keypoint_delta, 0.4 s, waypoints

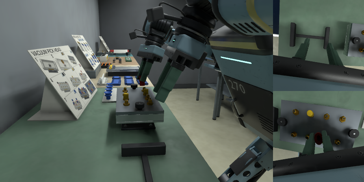R 20 146 693, -33 93 -16, -44 0 90, 19. L 52 113 389, -42 91 2, 3 -1 100, 46. Base. Camera 309, 0 28 96, 100 0 0

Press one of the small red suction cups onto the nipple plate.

R518514464497499508511499472 L500500500 B500500500
